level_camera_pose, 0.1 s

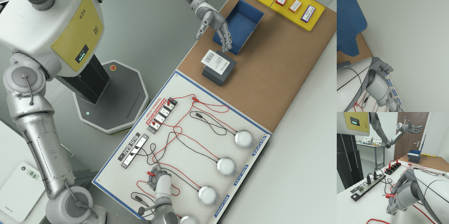R -55 1050 -56, -43 86 28, 38 -10 92, 1, tips 18 38 122, 19 61 124, 7 48 68, -11 46 60. L 172 765 413, -13 -9 -99, -92 -35 16, 104, tips 9 10 133, 25 -112 135, 6 -113 135, -11 -113 131. Base. Camera 1093, 2 98 20, 100 -2 0
R486763236457586528538490592001t500500500i500500500m500500500r500500500 L543691353487491401408465516104t500500500i500500500m500500500r500500500 B500500500

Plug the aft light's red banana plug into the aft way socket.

R486760237460587528535487593000t500506498i501493497
